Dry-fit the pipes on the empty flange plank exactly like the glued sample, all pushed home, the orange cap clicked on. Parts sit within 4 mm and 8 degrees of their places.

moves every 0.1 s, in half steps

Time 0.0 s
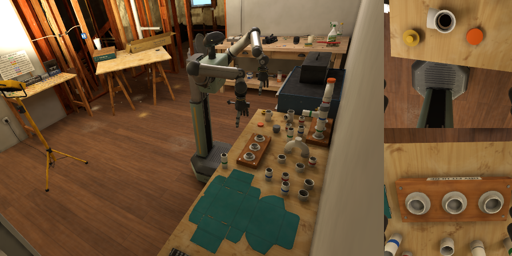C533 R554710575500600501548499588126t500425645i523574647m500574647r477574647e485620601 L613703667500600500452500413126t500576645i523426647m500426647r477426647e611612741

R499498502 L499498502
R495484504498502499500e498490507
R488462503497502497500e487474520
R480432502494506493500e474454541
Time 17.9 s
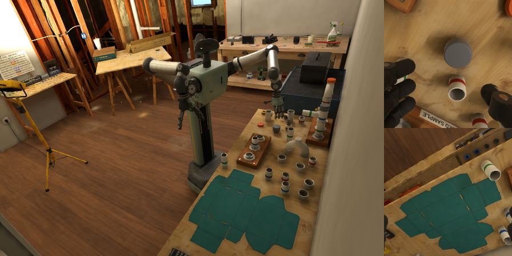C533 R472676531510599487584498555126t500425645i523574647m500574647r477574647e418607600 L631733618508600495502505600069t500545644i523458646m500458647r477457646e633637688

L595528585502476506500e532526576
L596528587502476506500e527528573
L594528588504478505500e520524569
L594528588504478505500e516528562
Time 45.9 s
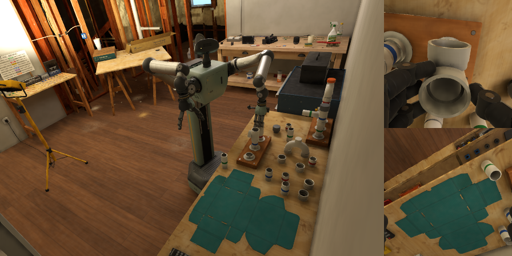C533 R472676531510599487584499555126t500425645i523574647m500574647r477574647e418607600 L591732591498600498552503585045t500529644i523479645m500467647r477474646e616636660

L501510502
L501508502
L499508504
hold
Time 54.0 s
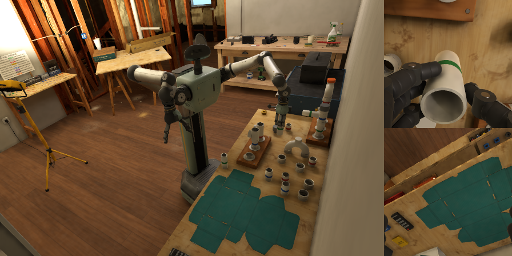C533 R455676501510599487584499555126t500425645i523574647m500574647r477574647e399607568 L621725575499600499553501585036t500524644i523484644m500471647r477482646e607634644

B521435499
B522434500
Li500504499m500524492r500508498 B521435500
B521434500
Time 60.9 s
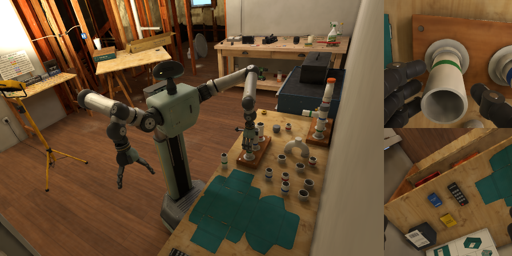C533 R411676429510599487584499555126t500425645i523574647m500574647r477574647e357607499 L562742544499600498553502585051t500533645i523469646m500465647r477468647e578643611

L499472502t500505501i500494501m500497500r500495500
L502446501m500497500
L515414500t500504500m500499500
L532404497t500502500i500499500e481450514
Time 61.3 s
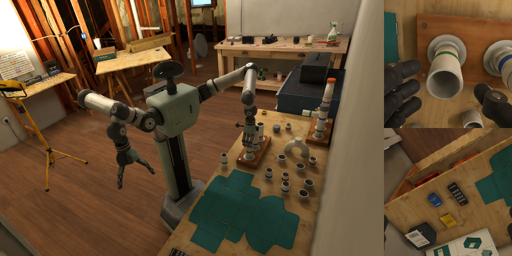C533 R411676429510599487584499555126t500425645i523574647m500574647r477574647e357607499 L563731544500600498553502585057t500537645i523464647m500463647r477464647e577639614

L568450491t500505500i500496500m500497500r500496500e487468498
L599510484502500499500t500506500i500494500m500494500r500493500e501500481
L610556483t500506500r500494500e510526468
L605578482e512536461
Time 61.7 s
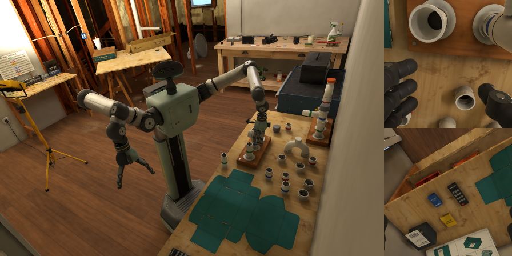C533 R411676429510599487584498555126t500425645i523574647m500574647r477574647e357607499 L578728541499600499553501585065t500542645i523460647m500459647r477460647e576637612

L602586485
L600584486e514554454
L596582487e514568448
L588576487e510572449
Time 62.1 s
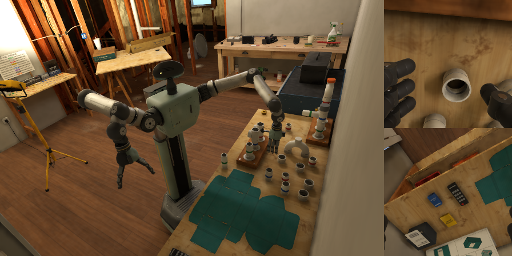C533 R411676429510599487584499555126t500425645i523574647m500574647r477574647e357607499 L603747538499600499553501585070t500544645i523458647m500457647r477457647e579648602

L568562489499500498500e504556455
L546542493
L522518498
L504504501
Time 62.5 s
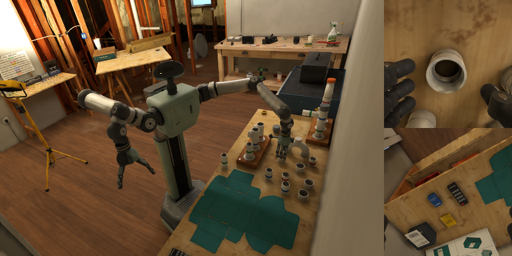C533 R411676429510599487584499555126t500425645i523574647m500574647r477574647e357607499 L614757536499600500553501585070t500544645i523458647m500457647r477457647e580656596

hold
hold
hold
hold
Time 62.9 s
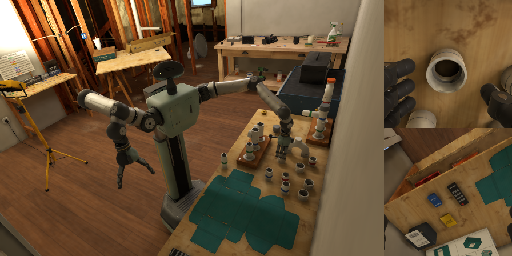C533 R411676429510599487584499555126t500425645i523574647m500574647r477574647e357607499 L614757536500600499553501585070t500544645i523458647m500457647r477457647e580656596

L498500501
hold
hold
L499502502
L497520503
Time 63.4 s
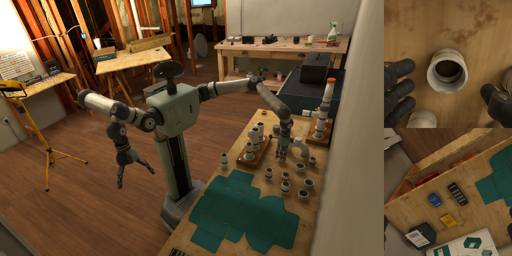C533 R411676429510599487584499555126t500425645i523574647m500574647r477574647e357607499 L614758536500600499553501585070t500544645i523458647m500457647r477457647e580656595

L497538503t500498500i500501500m500502500r500502500
L499546502m500501500r500501500
L497544503t500492500i500504500m500504500r500504500
L497526503t500498500i500503500m500503500r500502500
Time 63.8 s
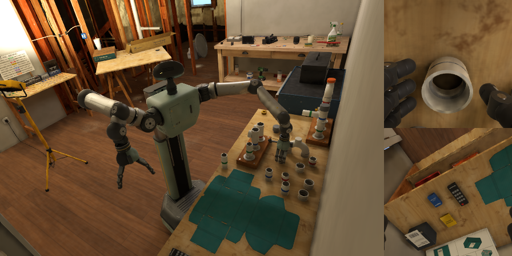C533 R411676429510599487584499555126t500425645i523574647m500574647r477574647e357607499 L614767536500600500553500585067t500542645i523459647m500458647r477459647e580662594

Lt500495500i500505500m500506500r500505500
Lt500494500i500507500m500508500r500508500
Lt500491500i500510500m500510500r500511500
Lt500489500i500512500m500511500r500512500
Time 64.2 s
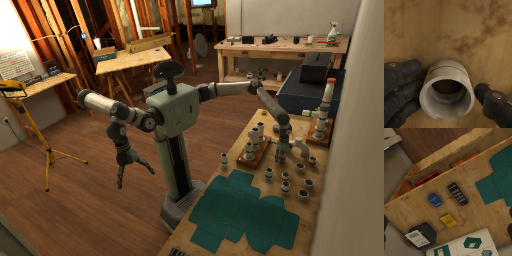C533 R411676429510599487584499555126t500425645i523574647m500574647r477574647e357607499 L613768536500600499553501585053t500536645i523466647m500466647r477466647e580662594

Lt500488500i500512500m500511500r500511500
Lt500491498i500504499m500504499r500503499
Lt500483495i500505498m500510498r500505498
Lt500476491i500507497m500516496r500508497
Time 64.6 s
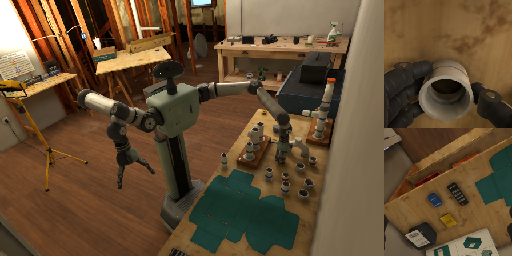C533 R411676429510599487584499555126t500425645i523574647m500574647r477574647e357607499 L613768536500600499553501585046t500531646i523475647m500468647r477474647e580662594

Li500508497m500518495r500510497
Lt500475491i500511497m500522494r500513496
Lt500476492m500523494r500513497
hold
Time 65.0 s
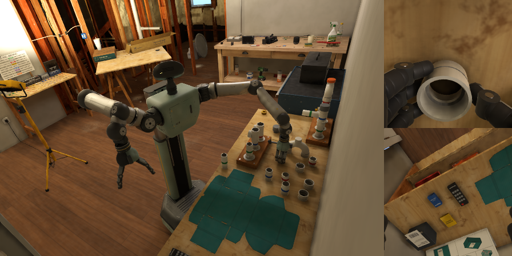C533 R411676429510599487584499555126t500425645i523574647m500574647r477574647e357607499 L613768536500600499553501585044t500528644i523476646m500467647r477475646e580662594

hold
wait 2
L499496502
hold
hold
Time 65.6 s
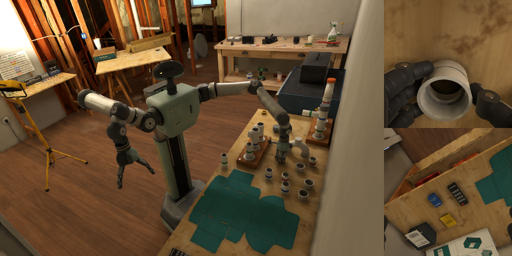C533 R411676429510599487584499555126t500425645i523574647m500574647r477574647e357607499 L613768536500600499553501585044t500529644i523477646m500467647r477475646e580662594

hold
L501470502
L501438502
L498400501
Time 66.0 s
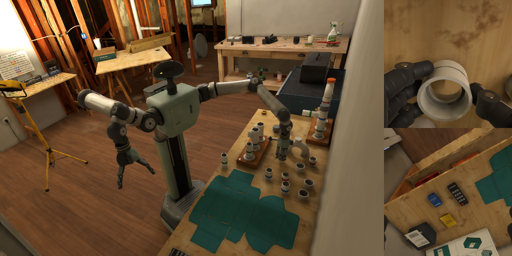C533 R411676429510599487584499555126t500425645i523574647m500574647r477574647e357607499 L614759536500600499553501585044t500529644i523477646m500467647r477475646e580659596

L495376504
L483362505
L465368508e486428523
L429392514e484428538
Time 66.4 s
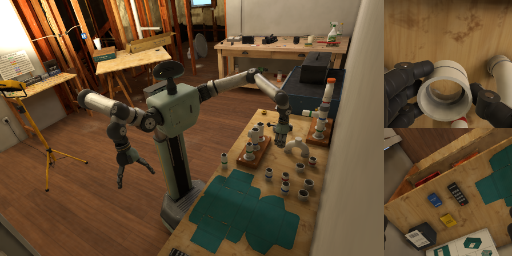C533 R411676429510599487584499555126t500425645i523574647m500574647r477574647e357607499 L610735537500600499553501585044t500529644i523477646m500467647r477475646e578645602

L398422521499500502500e485438550
L374458526e490462553
L364484526e496484545
L362502525499500502500e499498534
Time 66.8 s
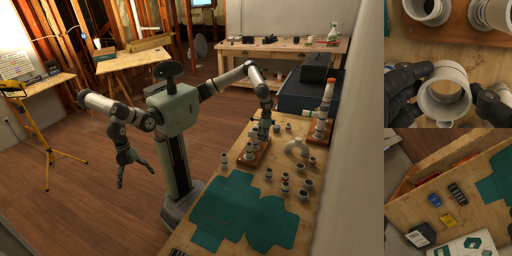C533 R411676429510599487584499555126t500425645i523574647m500574647r477574647e357607499 L581724542500600498553502585044t500529644i523477646m500467647r477475646e576636613

L373508522
L401516518
L437518512
L466514506
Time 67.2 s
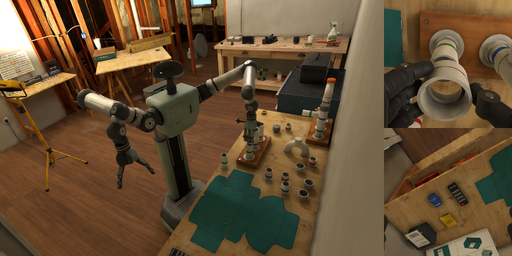C533 R411676429510599487584499555126t500425645i523574647m500574647r477574647e357607499 L563727544499600497553503585044t500529644i523477646m500467647r477475646e576637616

L488506503
hold
hold
hold
L498502501
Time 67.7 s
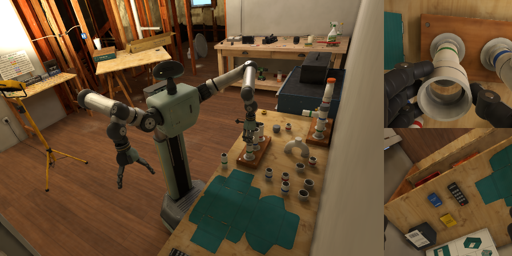C533 R411676429510599487584499555126t500425645i523574647m500574647r477574647e357607499 L562727544499600497553503585044t500529644i523477646m500467647r477475646e576637616

L496508501
L496510501
L496510501
L499510502
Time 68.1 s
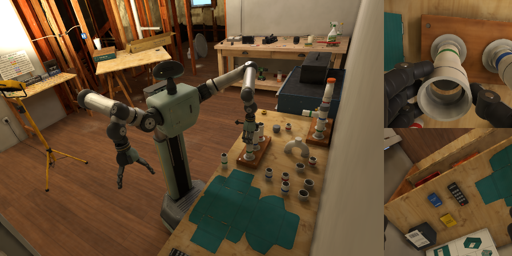C533 R411676429510599487584499555126t500425645i523574647m500574647r477574647e357607499 L562729544499600497553503585044t500529644i523477646m500467647r477475646e577638615

L499510502
L499510502
L499510502
L501510502498500501500
